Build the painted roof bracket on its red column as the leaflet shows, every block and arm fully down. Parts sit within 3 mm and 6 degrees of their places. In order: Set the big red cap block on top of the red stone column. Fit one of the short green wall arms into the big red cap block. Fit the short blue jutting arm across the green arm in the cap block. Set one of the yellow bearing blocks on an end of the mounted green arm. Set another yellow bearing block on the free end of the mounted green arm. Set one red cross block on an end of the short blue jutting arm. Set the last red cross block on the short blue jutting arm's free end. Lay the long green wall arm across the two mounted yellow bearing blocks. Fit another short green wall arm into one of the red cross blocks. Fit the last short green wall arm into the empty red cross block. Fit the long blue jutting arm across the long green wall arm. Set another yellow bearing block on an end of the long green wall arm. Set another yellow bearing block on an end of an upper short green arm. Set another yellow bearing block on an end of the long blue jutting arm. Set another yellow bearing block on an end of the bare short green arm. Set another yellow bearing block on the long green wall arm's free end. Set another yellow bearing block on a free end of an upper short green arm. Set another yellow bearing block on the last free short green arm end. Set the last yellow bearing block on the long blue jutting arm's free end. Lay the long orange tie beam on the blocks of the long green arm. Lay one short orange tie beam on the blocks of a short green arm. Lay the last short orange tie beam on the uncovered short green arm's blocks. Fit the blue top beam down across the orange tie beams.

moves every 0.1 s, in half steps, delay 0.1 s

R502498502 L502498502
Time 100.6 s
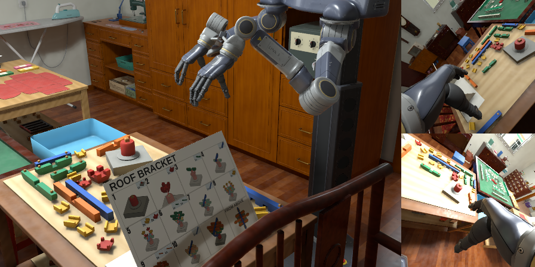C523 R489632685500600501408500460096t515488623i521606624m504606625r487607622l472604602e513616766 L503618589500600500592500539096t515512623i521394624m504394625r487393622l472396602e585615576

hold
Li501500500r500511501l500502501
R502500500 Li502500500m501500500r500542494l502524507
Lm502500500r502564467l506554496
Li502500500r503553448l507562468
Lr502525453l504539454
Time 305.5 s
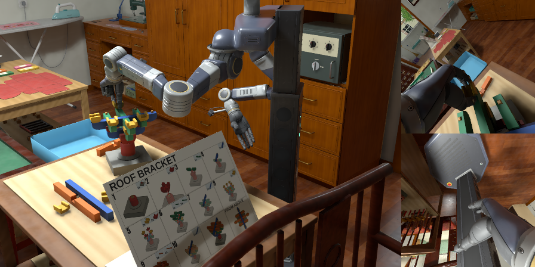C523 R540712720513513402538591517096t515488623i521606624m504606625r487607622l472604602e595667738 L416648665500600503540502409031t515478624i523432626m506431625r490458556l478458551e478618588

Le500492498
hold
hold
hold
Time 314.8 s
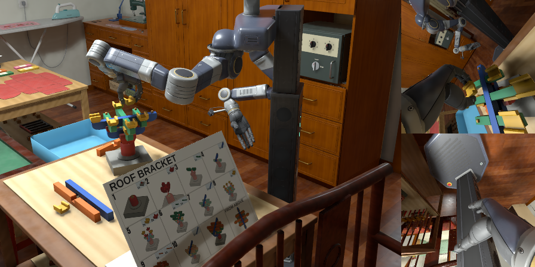C523 R540712720513513402538591517096t515488623i521606624m504606625r487607622l472604602e595667738 L431636645483594529416501445031t515476624i524430625m507430625r490458556l478458551e480606586

L511500547502524500500e466502524
L508502534500516500500e477500518
L505508520500510500500
L505516508
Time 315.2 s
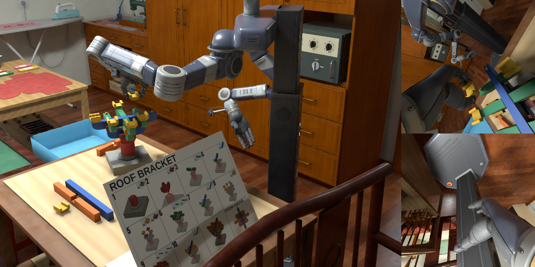C523 R540712720513513402538591517096t515488623i521606624m504606625r487607622l472604602e595667738 L433637657489594532407502463031t515476624i524430625m507430625r490458556l478458551e472606592

L502522502
L502526500
L502522502
L504514502
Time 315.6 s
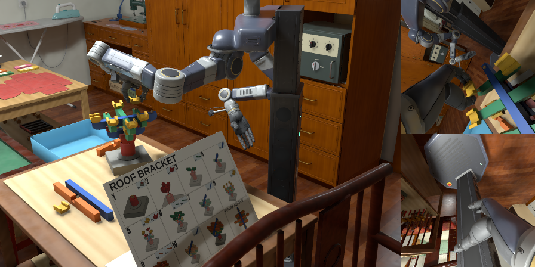C523 R540712720513513402538591517096t515488623i521606624m504606625r487607622l472604602e595667738 L434642657490594533407502464031t515476624i524430625m507430625r490458556l478458551e472609592

L504508500
L502502500
hold
hold
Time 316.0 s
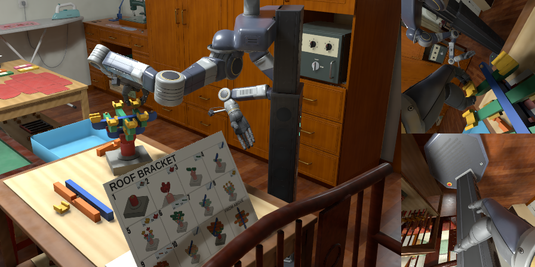C523 R540712720513513402538591517096t515488623i521606624m504606625r487607622l472604602e595667738 L434644657490594533407502464031t515476624i524430625m507430625r490458556l478458551e472610592

L502500502502502500500
L502504502
L502508502502502500500
L504512500e500502500
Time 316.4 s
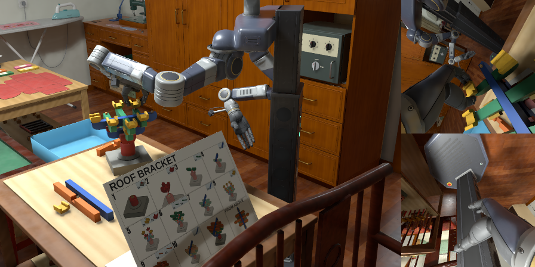C523 R540712720513513402538591517096t515488623i521606624m504606625r487607622l472604602e595667738 L434645657490594534406503465031t515476624i524430625m507430625r490458556l478458551e472611592

L504512500e500500500
L502510502e500502500
L502506502
hold
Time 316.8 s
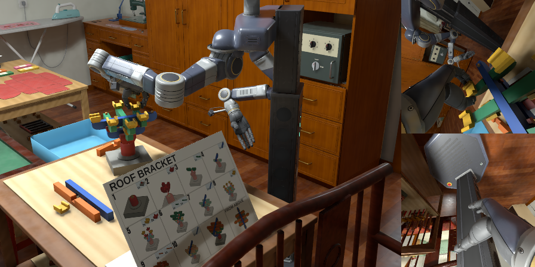C523 R540712720513513402538591517096t515488623i521606624m504606625r487607622l472604602e595667738 L434648657490594534406503466031t515476624i524430625m507430625r490458556l478458551e472612592

hold
hold
Lt501493499i500503500m499504499
L502500502t501500500i500501500m500501500
Lt500501500i500498500m500498500
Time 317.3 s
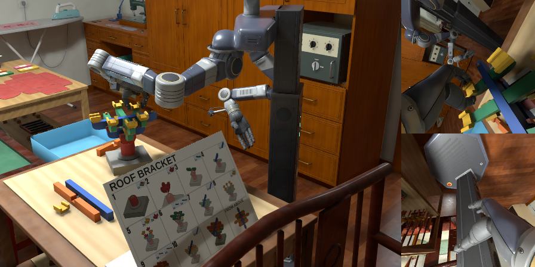C523 R540712720513513402538591517096t515488623i521606624m504606625r487607622l472604602e595667738 L434647657490594534406503466033t516477624i524430626m506430626r490458556l478458551e472612592

Lt500502500i500497500m501497500
Lt499503500i500496500m500496500
Lt499505500i500495500m500495500r500501502l500501501
Lr500503503l500500503
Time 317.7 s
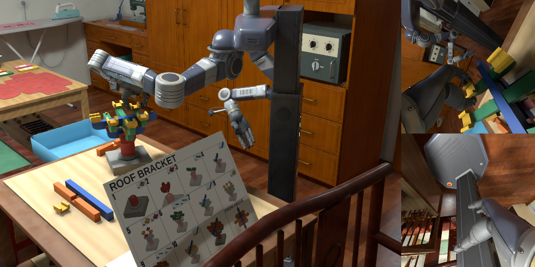C523 R540712720513513402538591517096t515488623i521606624m504606625r487607622l472604602e595667738 L434648657490594534406503466038t515480624i524426625m507427626r490458556l478458551e472612592

Lr500502506l500501504
Lt500501500r500501504l501503504
Lr500500503l501502505
L502496500r500500502
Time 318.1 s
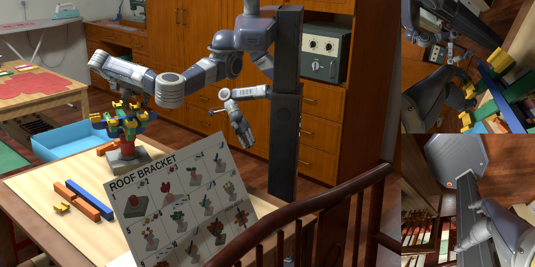C523 R540712720513513402538591517096t515488623i521606624m504606625r487607622l472604602e595667738 L434648657490594534406503466045t515483624i524423625m507423626r490460562l479461556e472612592

L502490500r500500502
L502478498500498500500r500500502l500500502
L500466494500494500500r500500502
L495458484500488500500r500500502
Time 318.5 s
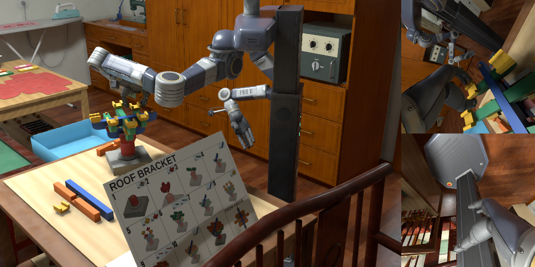C523 R540712720513513402538591517096t515488623i521606624m504606625r487607622l472604602e595667738 L433643656490594534407503464045t515483624i524423625m507423626r490460564l479461559e472610591

L490452473500482500500r500500502e513474487
L483454459500474500500e525470482
L474462446500466500500e531480480
L467476432502458502500e538490475
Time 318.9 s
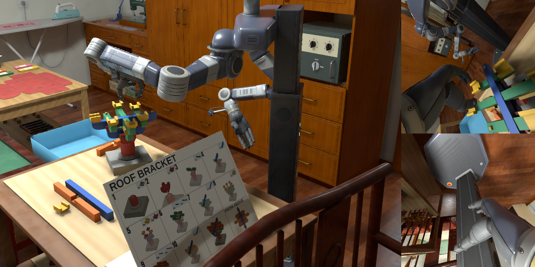C523 R540712720513513402538591517096t515488623i521606624m504606625r487607622l472604602e595667738 L429634647484594531416503446045t515483624i524423625m507423626r490460566l479461560e477605588

L462486418502450502500e544494473
L456496407500440502500e550498473
L451506397500434502500e545506477
L449516393500432502500e547506479
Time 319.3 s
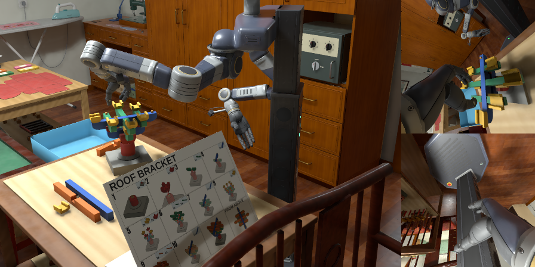C523 R540712720513513402538591517096t515488623i521606624m504606625r487607622l472604602e595667738 L418633627471593522446503416045t515483624i524423625m507423626r490460566l479461560e487605582

L447532391500430504500e543510481
L445550392498430504500
L445568392498430502500
L445578394498428502500e520532493
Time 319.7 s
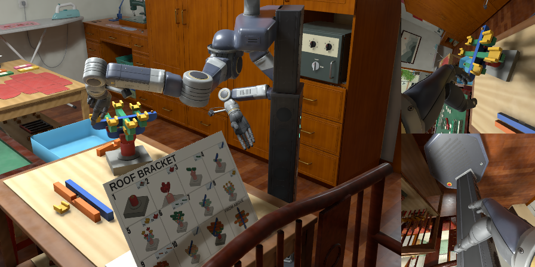C523 R540712720513513402538591517096t515488623i521606624m504606625r487607622l472604602e595667738 L405644602462593504497503400045t515483624i524423625m507423626r490460566l479461560e494610579

L443586392498428504500e516534497
L445586397496432504500e502536502
L447586405496438502500e491534509
L454586417496444502500e481538511
